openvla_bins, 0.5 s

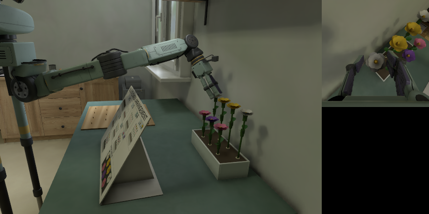R 244 -66 914, 49 87 -6, -54 25 -80, 61. Base. Camera 465, 2 -95 -31

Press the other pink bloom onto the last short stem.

128 138 131 128 128 129 127 128 128 128
